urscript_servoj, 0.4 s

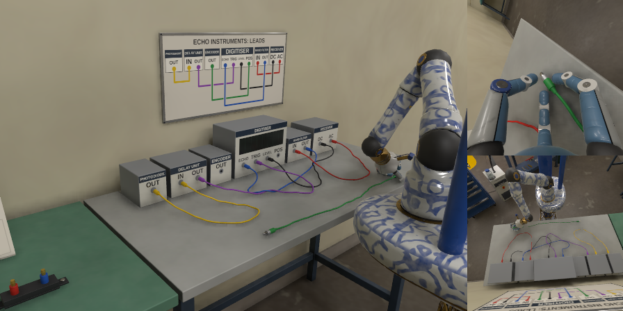R joints 60 51 30 125 59 -68 157, 357 -399 880, 0 -81 -59, -1 59 -81, 28, tips 0 -23 147, 20 10 146, -20 9 146. Torso joints 568. Base. Camera -330 1025 1435, 72 -61 -33, -64 -77 2
servoj([1.0496, 0.8821, 0.5189, 2.1834, 1.0314, -1.1836, 2.7353])
rq_move(204)
set_thumb([0.000, -0.023, 0.147])
set_index([0.020, 0.010, 0.146])
set_middle([-0.020, 0.009, 0.146])
set_torso([0.568])
set_base([0.000, 0.000, 0.0000])

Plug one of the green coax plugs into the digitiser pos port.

servoj([1.0490, 0.8837, 0.5175, 2.1818, 1.0305, -1.1825, 2.7348])
rq_move(207)
set_thumb([0.000, -0.020, 0.147])
set_index([0.018, 0.010, 0.147])
set_middle([-0.018, 0.011, 0.146])
set_base([0.000, 0.000, 0.0005])
